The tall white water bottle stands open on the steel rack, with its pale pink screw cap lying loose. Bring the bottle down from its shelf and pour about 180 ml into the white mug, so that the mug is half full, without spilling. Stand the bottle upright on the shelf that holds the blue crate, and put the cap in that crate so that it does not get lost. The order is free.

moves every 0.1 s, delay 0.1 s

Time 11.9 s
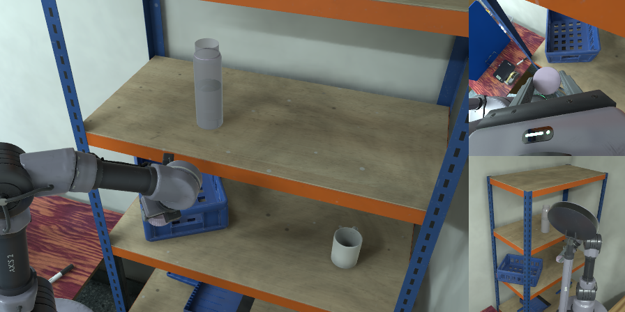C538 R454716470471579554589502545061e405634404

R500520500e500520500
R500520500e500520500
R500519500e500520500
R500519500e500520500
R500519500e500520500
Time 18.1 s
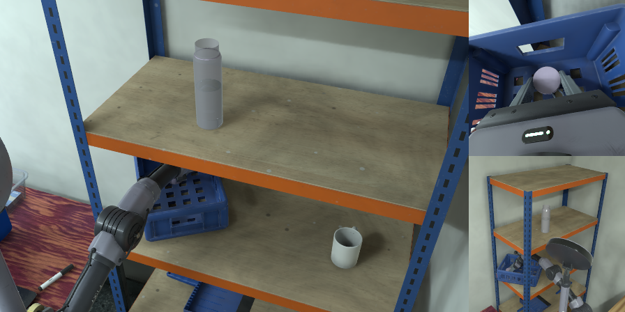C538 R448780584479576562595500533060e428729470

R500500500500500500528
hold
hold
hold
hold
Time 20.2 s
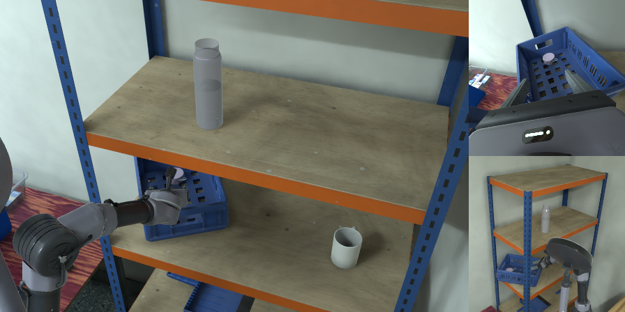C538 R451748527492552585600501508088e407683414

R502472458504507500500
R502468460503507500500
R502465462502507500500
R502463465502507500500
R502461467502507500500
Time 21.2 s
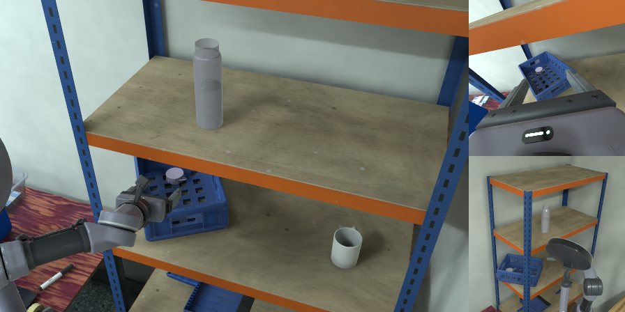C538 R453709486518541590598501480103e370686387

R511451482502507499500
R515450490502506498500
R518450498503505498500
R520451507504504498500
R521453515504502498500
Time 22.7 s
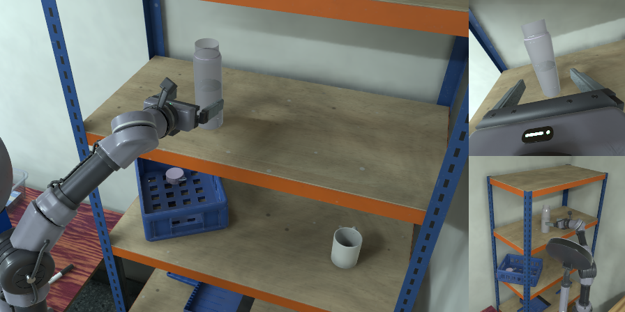C538 R479652502537525590593500462110e401682404

hold
hold
R505503512
R509506525
R513510533
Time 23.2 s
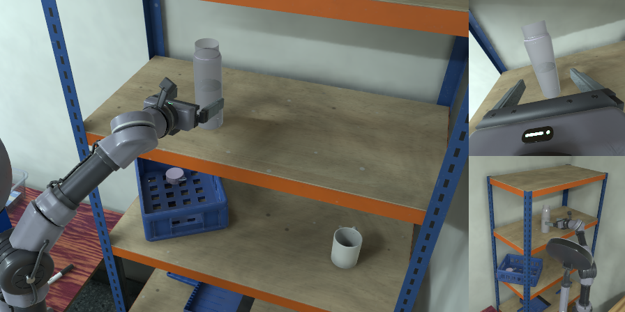C538 R479652504538524589592500461110e402682405

R513510534
R511508530
R510507524
R507505517
R505503512
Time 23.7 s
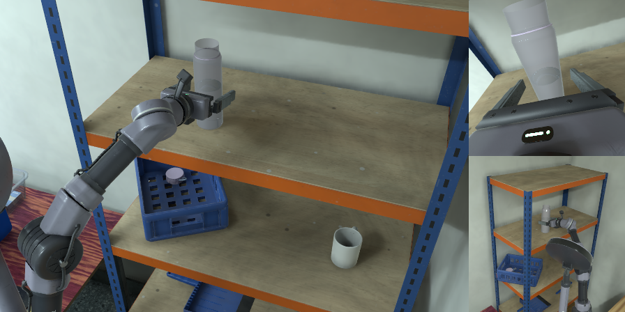C538 R486657521538525589592500461110e411684415

R502501507
hold
hold
R500500500500500500460
R500500500500500500460
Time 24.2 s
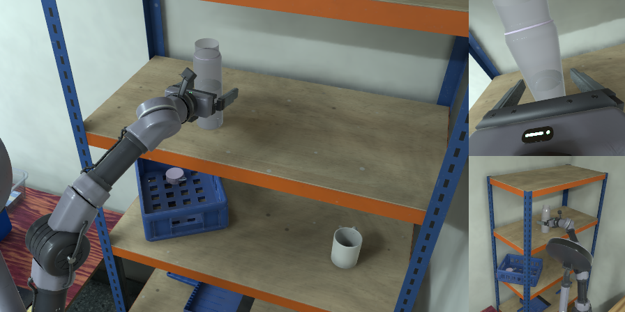C538 R487658524538524589592500461110e413685417

R500500500500500500460
hold
R500500500500500500460
R500500500500500500460
R500500500500500500460
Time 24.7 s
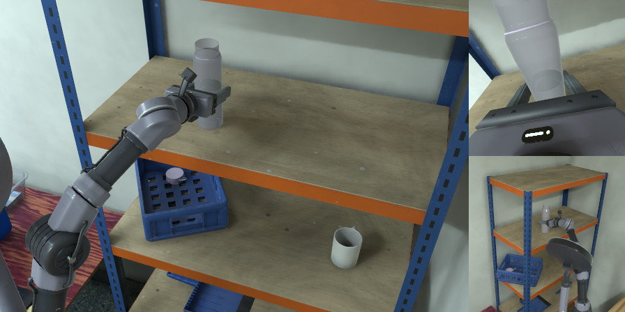C538 R487658524538524589592500461070e413685417

R500500500500500500460
R500500500500500500460
R500500500500500500490
R500500500500500500490
R500500500500500500490
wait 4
R500491494
R500483487
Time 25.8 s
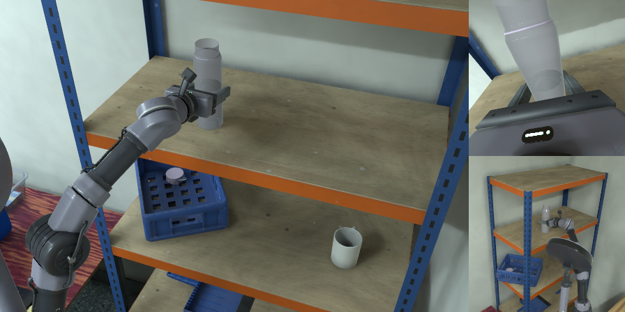C538 R487658524538524589592500461067e413685417

R500480474
R500481463
R500484454500501500500
R500489450500502500500
R500492449500502500500
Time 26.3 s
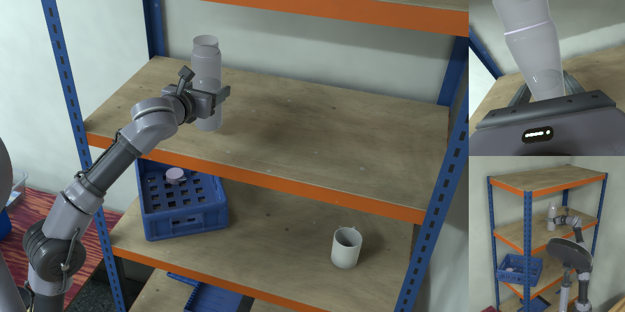C538 R487649508538524589592500461067e412684412

R501495448
R502500448499501500500
R502505449499502500500
R503513451500502500500
R506521454
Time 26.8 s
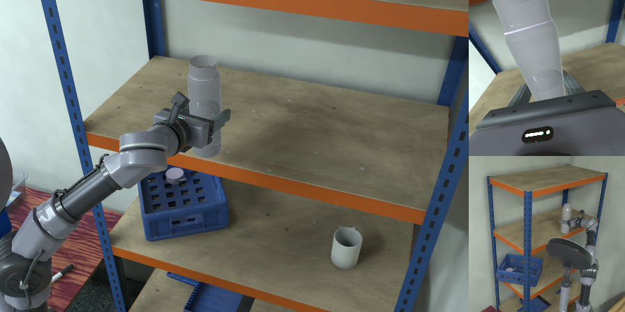C538 R488648479540524588591500459067e401682402

R508530460499501500500
R509537467
R509542474499501501500
R510546479499501501500
R510549485
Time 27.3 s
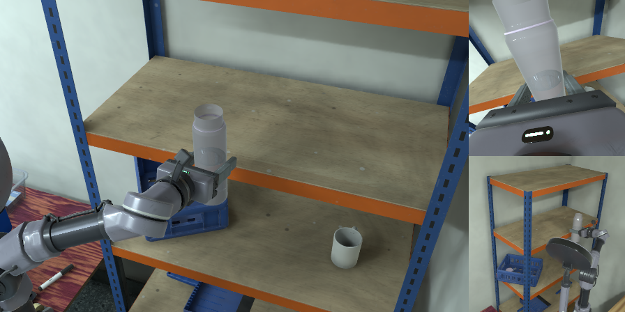C538 R492665459542523588590500457067e391682400

R510549489499501501500
R511549492
R511550495
R513550498500500502500
R514549501500500503500
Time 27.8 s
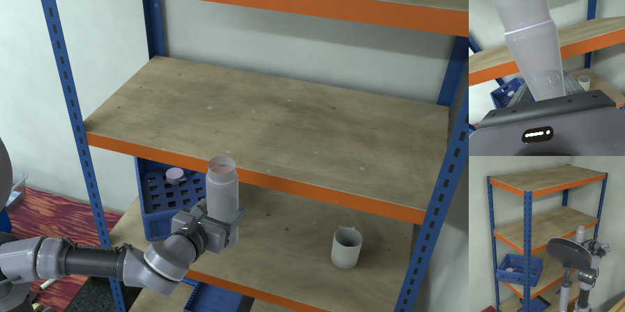C538 R498693453543523587590500456067e390682401

R515547505501500504500
R517546508502500505500
R519544513502499507500
R520542517503499508500
R522538522503499509500
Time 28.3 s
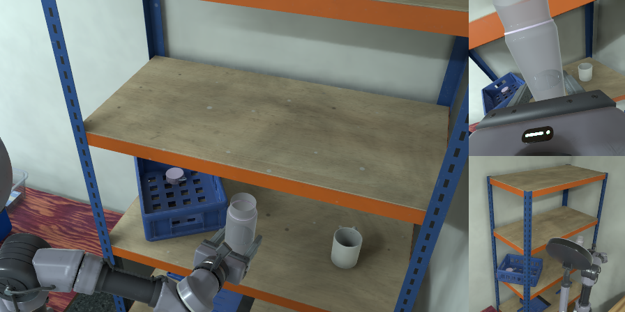C538 R508720457540524589590509457067e404682400

R524534526504499509500
R525529531505499510500
R525526534505499511500
R524523536505499512500
R525521537505500512500
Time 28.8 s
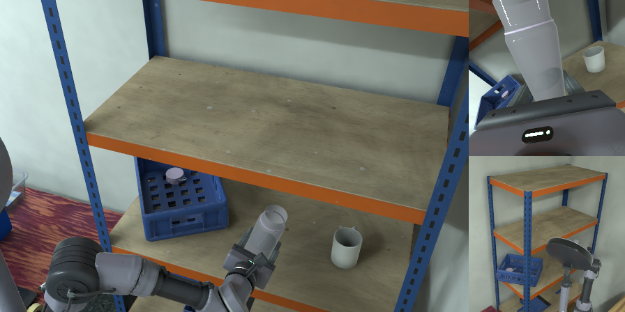C538 R521739473533523592588529462067e428688403

R525519539505500512500
R524517540506500512500
R524515541505500512500
R524513541505501512500
R524511542506501512500
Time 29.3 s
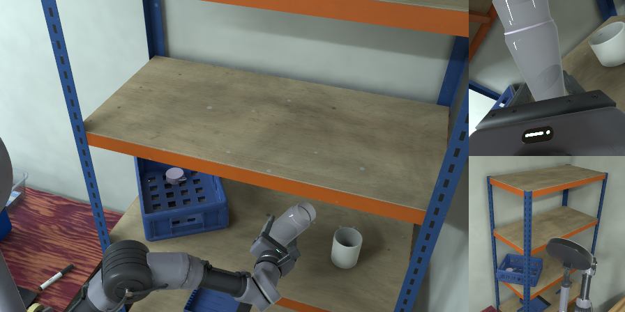C538 R535751495526521594579552467067e448701413

R523510542506501512500
R520507536505501510500
R514503527504501507500
R508500515502501504500
R503498507501501502500
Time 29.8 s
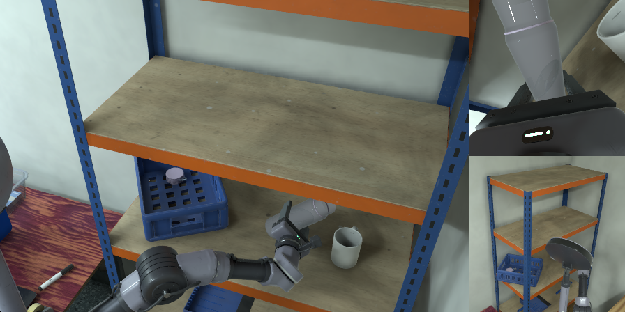C538 R547757515522518596566569472067e461718424

R501497502
hold
hold
hold
hold
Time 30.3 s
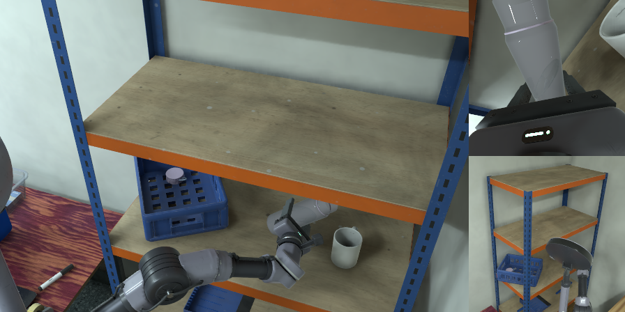C538 R548757517523517596565571472067e462719425

hold
R499498499
hold
hold
R500499500
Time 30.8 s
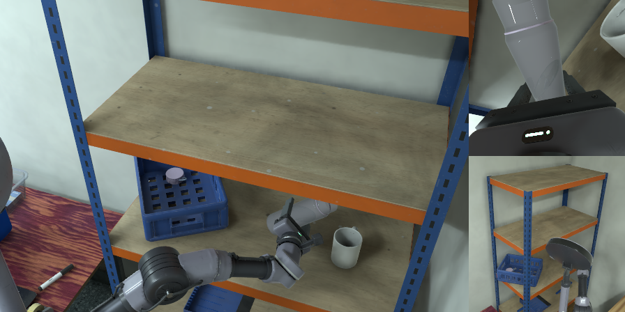C538 R548757517523517596565571472067e462719425

hold
R500499500501500501500
R500501500502500505500
R500503499503499509500
R501504499505499511500
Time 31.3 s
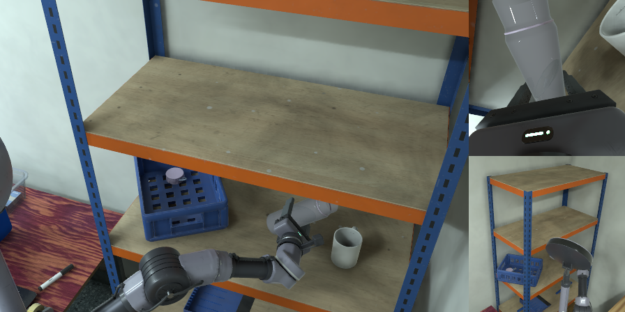C538 R548757517522517596563573473067e462720425

R502505499506500513500
R502507499506500514500
R503507498506499515500
R503506498506499514500
R503503498505500512500
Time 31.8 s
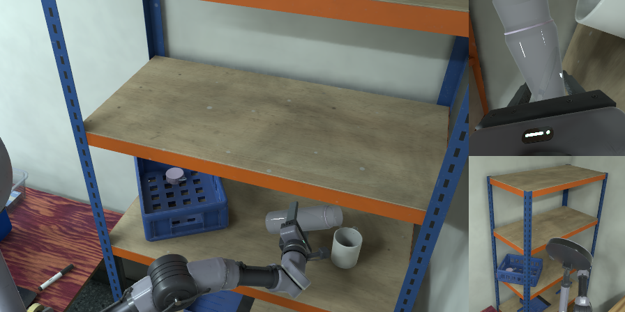C538 R549761517517511598542589483067e467726425

R501497499504500510500
R500494500503500509500
R500493500502500507500
R499493500502499505500
R499494500502499504500
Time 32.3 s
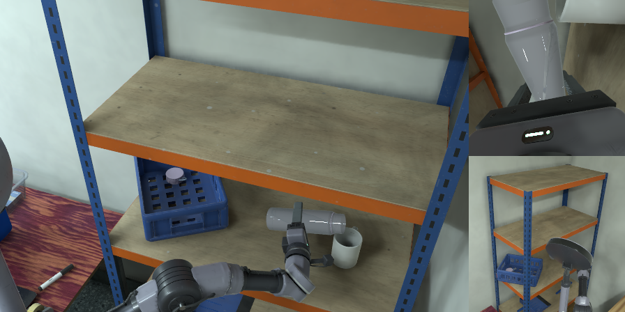C538 R550760516515507599524596489067e468729425

R500495500502500504500
R500495499501500503500
R500496499501500502500
R500496500501500502500
R499496500501500503500
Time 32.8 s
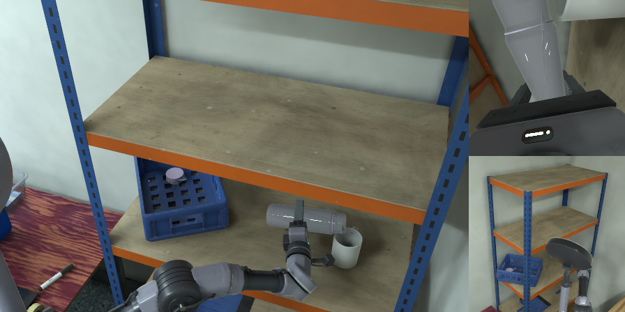C538 R550758516514505599518598492067e469730425

R499496500501500503500
R500495499501500502500
R500496500501500502500
R500497500501500502500
R500497500
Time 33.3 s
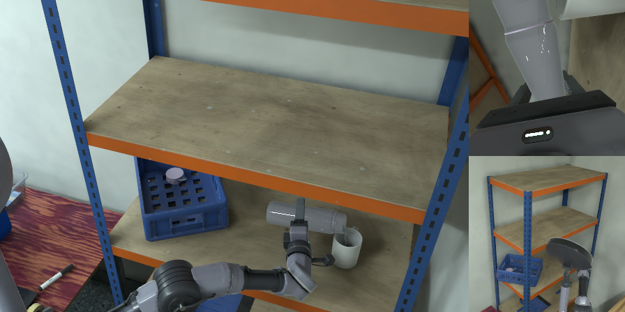C538 R550756516513504599513599494067e468730425

R500497499501500501500
hold
R500498500500500501500
R500498500500500501500
hold
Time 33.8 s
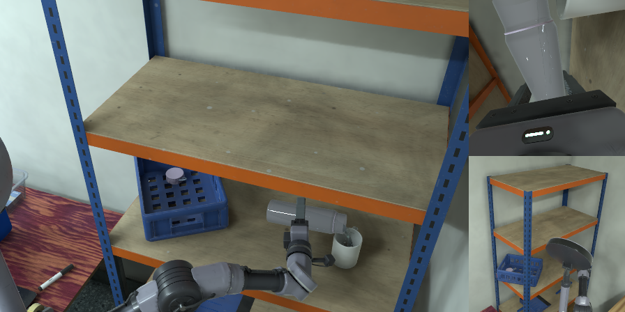C538 R550755516513503599511599495067e469730425

R500498499501500501500
hold
R500498500500500501500
hold
R499498500500500501500
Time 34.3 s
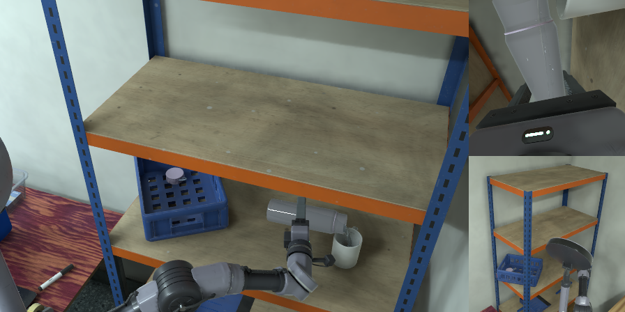C538 R550755516513503599509600496067e469730425

hold
R500498500501500501500
R500498500
R500498499500500501500
R500497499500500501500
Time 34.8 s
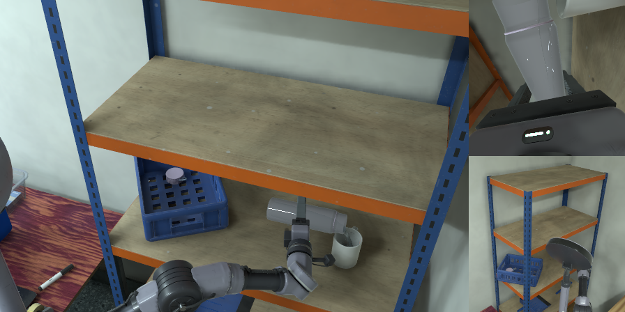C538 R550754516513502599507600497067e468730425

hold
R500498500501500501500
hold
R500498500500500501500
R500498500500500501500
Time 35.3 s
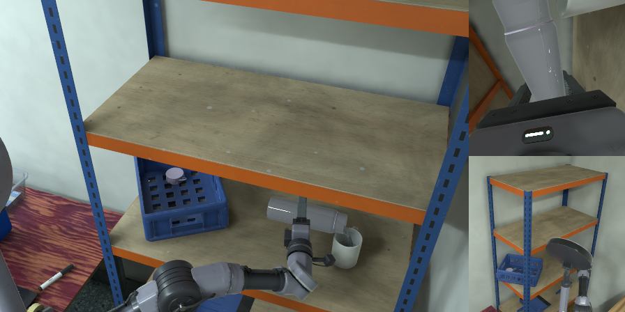C538 R550753516513501599506600498067e469730424

hold
R500498499501500501500
hold
R500498500500500501500
hold
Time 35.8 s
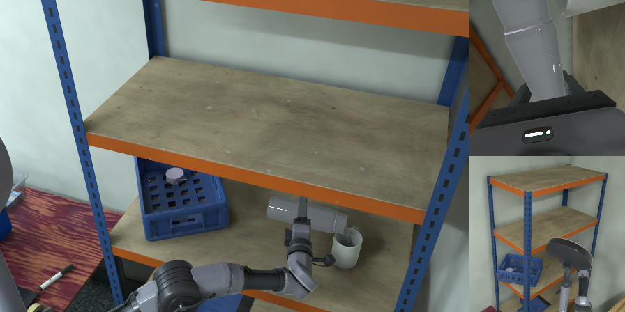C538 R550753516513501599504600499067e469730424

R499502500499500497500
R499507500498500493500
R499513500496500490500
R499516500494500488500
R499514500494500488500
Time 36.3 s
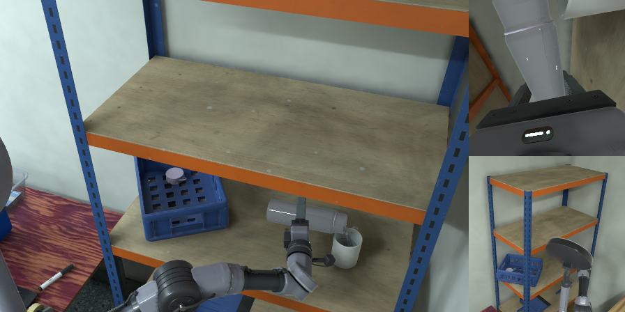C538 R550756516513503599513599495067e469730425

R500511500495500489500
R500508500496500492500
R500504500498500495500
hold
R500500499
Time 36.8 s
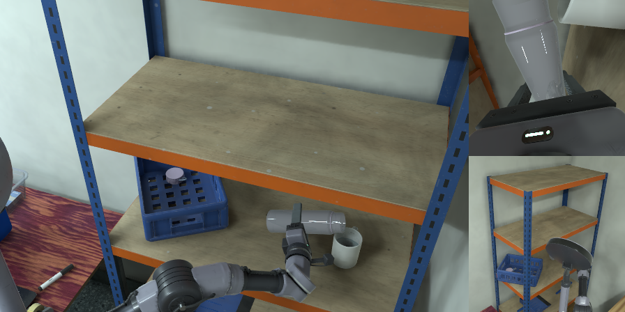C538 R550762516514509599531594487067e468730425

hold
hold
R499498500498500495500
R499497500496500491500
R500496500494501488500
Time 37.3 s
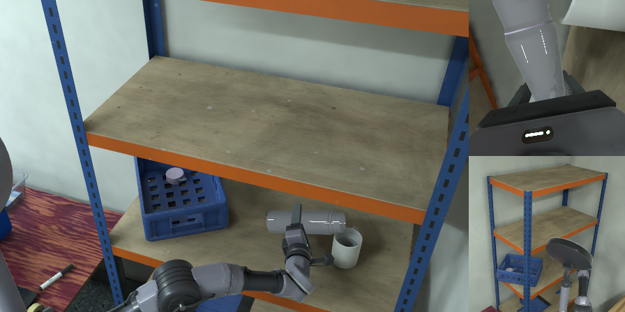C538 R550762516515510598534593486067e468729425

R500496500493501485500
R500495499493500484500
R500496499493500484500
R500496500493500484500
R500496500493500484500
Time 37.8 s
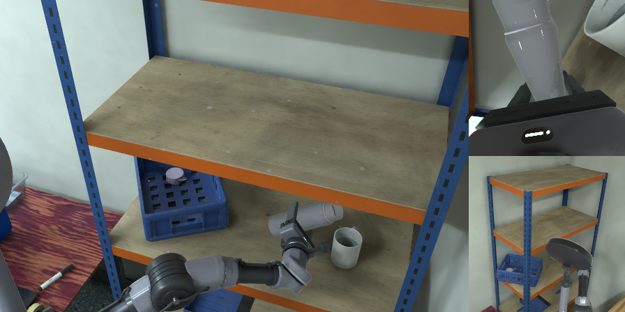C538 R550760516520517596559577474067e465723425

R501495500493500484500
R501496499493500484500
R501496499493500484500
R501495499493500484500
R501496500493500484500
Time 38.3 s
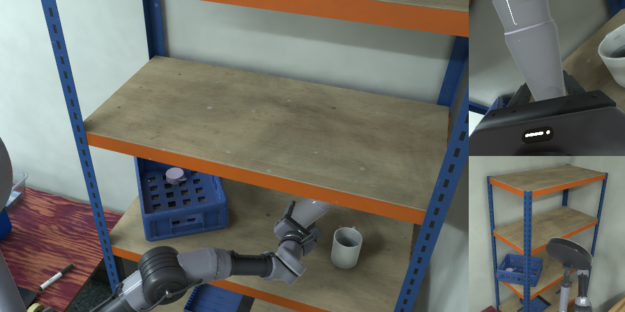C538 R551758516527523594579550465067e461718425

R501497500493499484500
R500499500493499484500
R501501499493500485500
R501503499494500487500
R501506500495500489500
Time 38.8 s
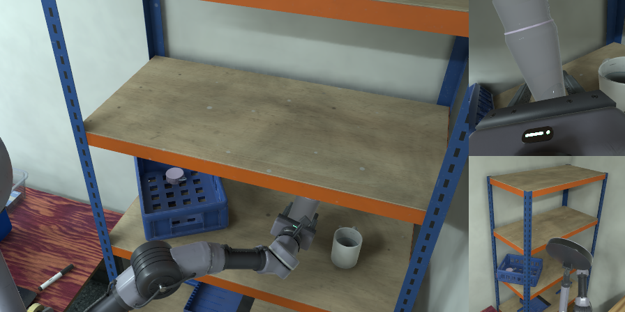C538 R551757515534527590590517461067e458714426

R501508500497500492500
R500510499498500494500
R499510499
R499509500499500499500
R500505500
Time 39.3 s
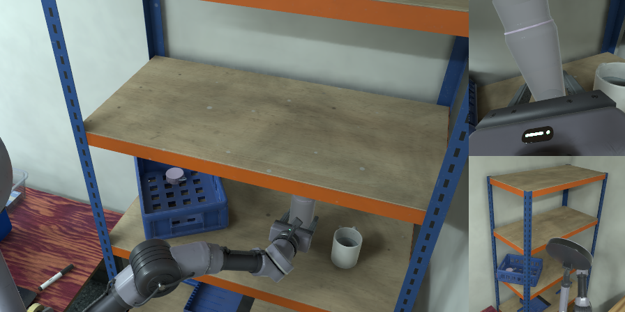C538 R552762515538527589592501460067e457714426

hold
hold
hold
R500500500500500499540
R500500500500500499540
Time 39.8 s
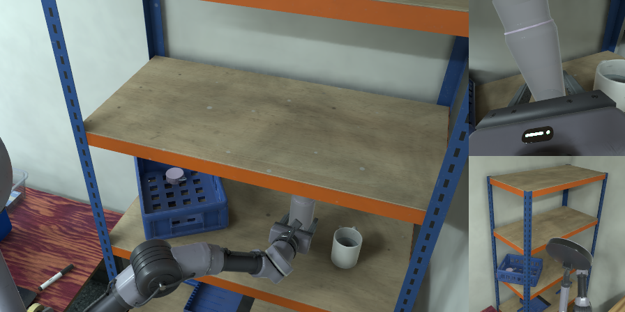C538 R552763515538527588592501460067e458715426

R499500500500500500540
R499499500500500500540
R500500500500500500530
hold
R499499498
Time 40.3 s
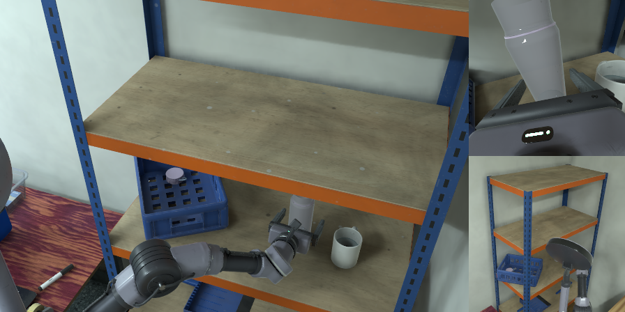C538 R552763515538527588592500460107e458715426

R496496491
R493492483
R490487475499500501500
R487484470498499501500
R485481467497499501500
